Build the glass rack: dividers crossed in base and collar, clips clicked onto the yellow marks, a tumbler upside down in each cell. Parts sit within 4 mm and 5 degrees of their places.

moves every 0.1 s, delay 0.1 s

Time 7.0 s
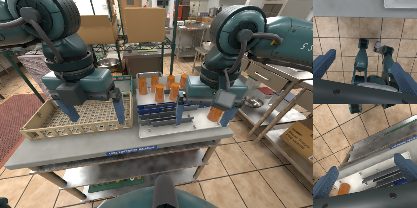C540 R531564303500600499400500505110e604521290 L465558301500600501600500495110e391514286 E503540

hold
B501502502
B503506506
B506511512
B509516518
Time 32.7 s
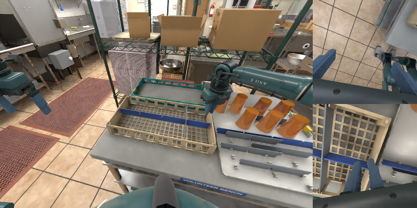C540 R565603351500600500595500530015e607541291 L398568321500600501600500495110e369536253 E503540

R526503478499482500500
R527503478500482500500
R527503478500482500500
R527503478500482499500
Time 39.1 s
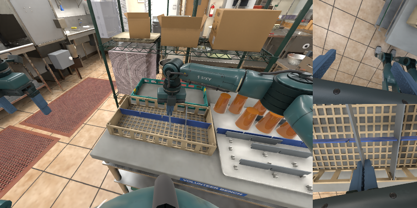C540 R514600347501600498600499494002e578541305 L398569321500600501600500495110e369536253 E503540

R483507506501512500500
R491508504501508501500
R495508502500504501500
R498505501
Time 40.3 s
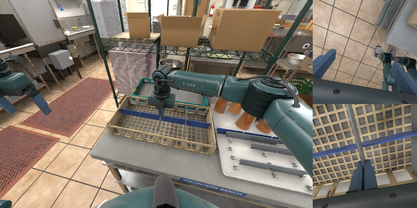C540 R507608349501600500597499477002e567545307 L398569321500600501600500495110e369536253 E503540

R500510500
R500506500
hold
hold
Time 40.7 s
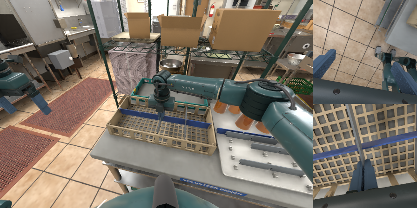C540 R507612349501600500597499477002e567547307 L398569321500600501600500495110e369536253 E503540

R500503500
R499506500500500501500
R499510500
R500511501
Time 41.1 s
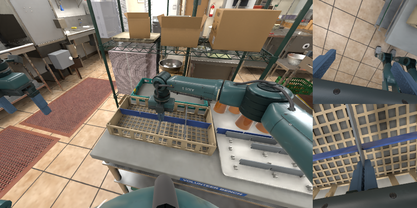C540 R506613349500600500597500477002e567548307 L398569321500600501600500495110e369536253 E503540

R500512500
R500511500
R500506500
hold
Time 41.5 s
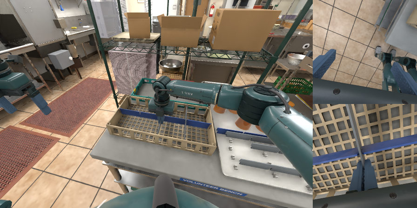C540 R506618350500600500597500477002e567550307 L398569321500600501600500495110e369536253 E503540

hold
R500502500500501500513
hold
hold
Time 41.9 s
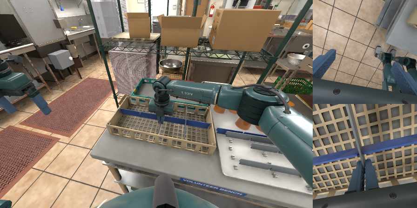C540 R506618350500600500597500477009e567550307 L398569321500600501600500495110e369536253 E503540

hold
R500498500
R500493500
R501485500
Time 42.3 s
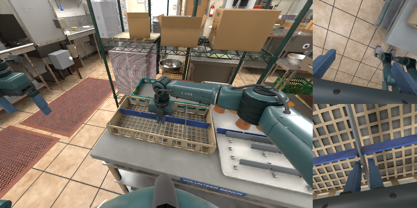C540 R506618350500600500597500477015e567550307 L398569321500600501600500495110e369536253 E503540

R503474498
R506466497500500500505
R511464495
R516468492499498500500
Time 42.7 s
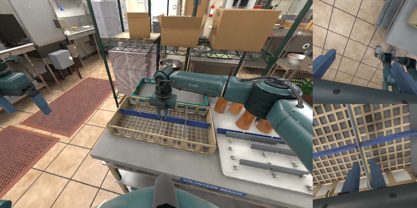C540 R508606349500600500597500477020e569545307 L398569321500600501600500495110e369536253 E503540

R519474491499494500500e520482496
R520481490500489500500e523486494
R526485488500485500500
R533488485500483499500
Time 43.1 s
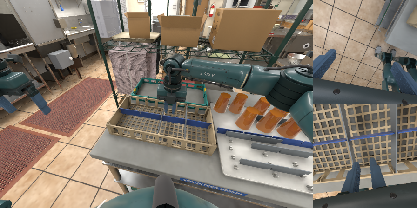C540 R517595344500600500599500489020e579538305 L398568321500600501600500495110e369535253 E503540

R540491482500482499500
R544495479499481500500
R545497479499482500500
R546498478500482500500
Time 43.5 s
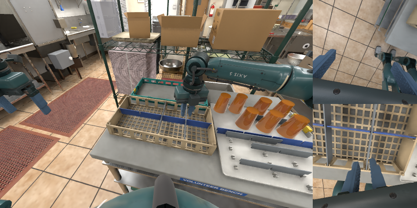C540 R535591336500600500599500516020e596536298 L398568321500600501600500495110e369535253 E503540

R546498478500482500500
R546498479500482499500
R546498479499481499500
R546498479499481499500
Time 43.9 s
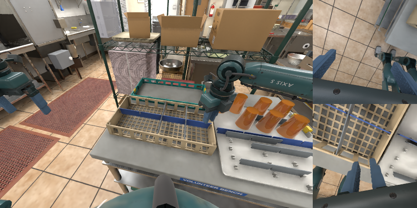C540 R555591327500600500591500542020e613536285 L398568321500600501600500495110e369535253 E503540

R546498479500482500500
R546498478500482500500
R546498478500482499500
R546498479499482499500
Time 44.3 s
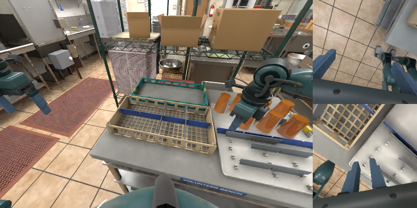C540 R575590318500600500576500565020e627538267 L398568321500600501600500495110e369535253 E503540

R546497479499481500500
R546498478500481500500
R545499478500481499500
R545500479500481499500
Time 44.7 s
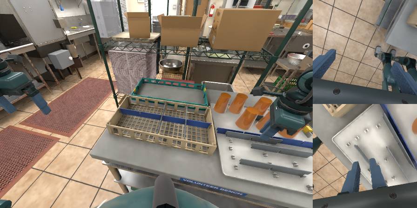C540 R595589308500600500555500584020e634539247 L398568321500600501600500495110e369535253 E503540

R542503481500482499500
R537508483500482500500
R529511486499483500500
R522514490499487499500
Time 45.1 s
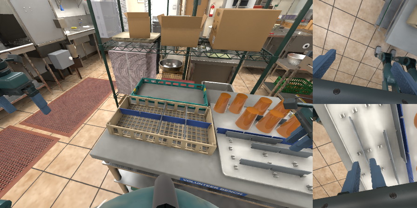C540 R612591300500600501530499595020e636541231 L398568321500600501600500495110e369535253 E503540

R519521492500492499500
R517528492
R513533494
R509535496
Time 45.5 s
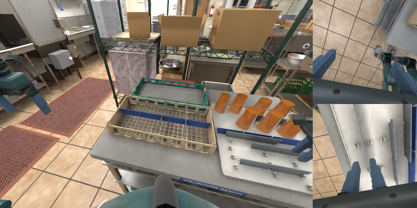C540 R620601297500600500520500598020e636541224 L398568321500600501600500495110e369535253 E503540

R504529498
R501519500
R500510501
hold
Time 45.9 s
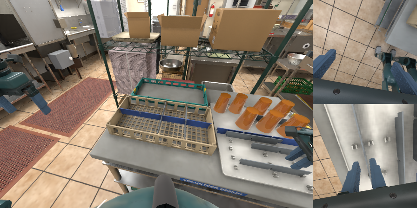C540 R621612296500600500520500598020e636541224 L398568321500600501600500495110e369535253 E503540

R500500500
hold
R500501500
R499507501
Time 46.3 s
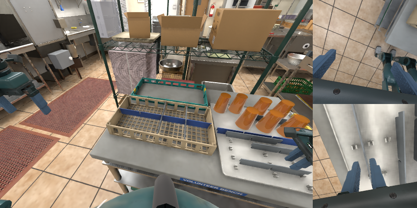C540 R621612296500600500520500598020e636541224 L398568321500600501600500495110e369535253 E503540

R499514501
R499520500
R499522500
R500520500
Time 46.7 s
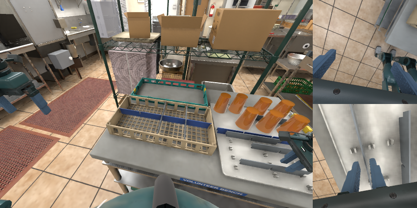C540 R621619296500600500520500598020e636541226 L398568321500600501600500495110e369535253 E503540

R500516501
R500510500500501501500
hold
R500500500500500500500
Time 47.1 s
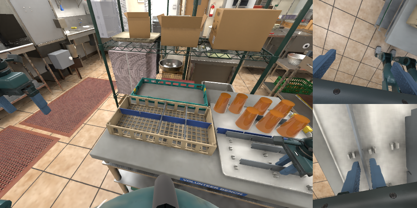C540 R621625296500600500521500598020e636542228 L398568321500600501600500495110e369535253 E503540

R500499500500500500480
hold
R500500500
hold
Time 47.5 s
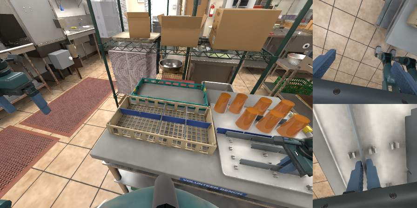C540 R621624296500600500521500598004e636542228 L398568321500600501600500495110e369535253 E503540

hold
hold
R500493500
R500484500
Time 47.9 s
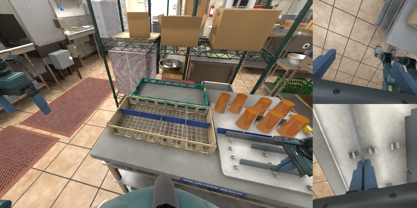C540 R621624296500600500521500598002e636542228 L398568321500600501600500495110e369535253 E503540

R500473500 L500500500
R500464500
R500454500
R500450499
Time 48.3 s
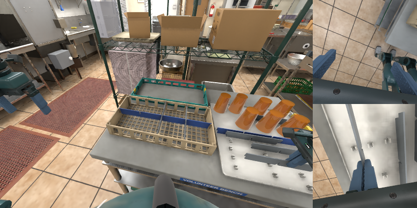C540 R621611296500600500521500598002e636541225 L398568321500600501600500495110e369535253 E503540

R499452500
R499459500
R500471500
R501481500
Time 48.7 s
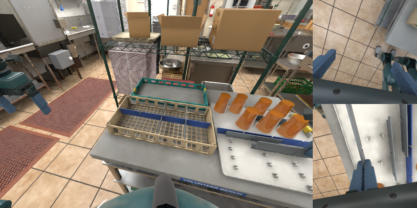C540 R621591296500600500521500598002e636540222 L398568321500600501600500495110e369535253 E503540

R500491500
R500497500
R500500500
hold
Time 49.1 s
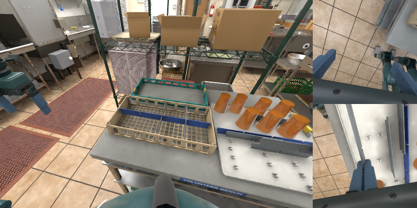C540 R621588296500600500521500598002e636540223 L398568321500600501600500495110e369535253 E503540

hold
B501504507
B504511519
B506518532
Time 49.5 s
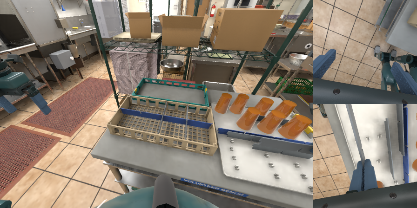C540 R621588296499600500521500598002e636540222 L398568321500600501600500495110e369535254 E503540

B508524542
B510529549
B511532554
B510533556
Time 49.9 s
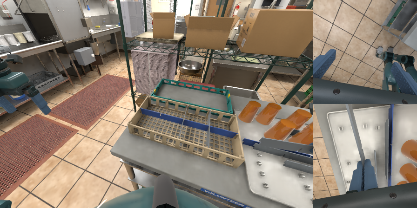C540 R621588296500600500521500598002e637540219 L398568321500600501600500495110e371535255 E503540

B509532554
B509528548
B508523539
B505516529
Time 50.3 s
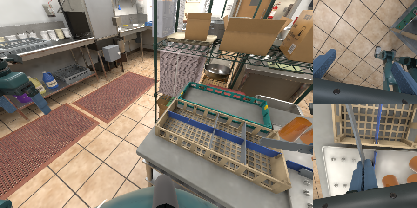C540 R621588296500600500521500598002e637540220 L398568321500600501600500495110e371535254 E503540

B503509516
hold
hold
hold
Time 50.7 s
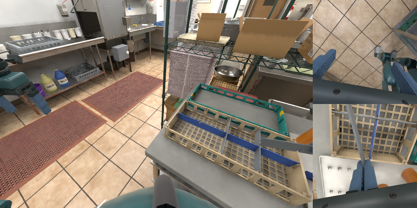C540 R621588296500600500521500598002e636540223 L398568321500600501600500495110e369535253 E503540

hold
hold
hold
hold
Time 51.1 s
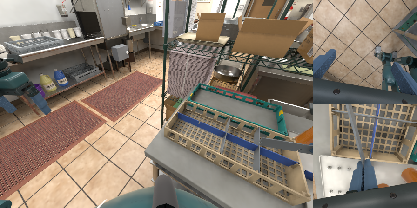C540 R621588296500600500521500598002e636540223 L398568321500600501600500495110e369535253 E503540

E499500
E484501
E456502
E422503
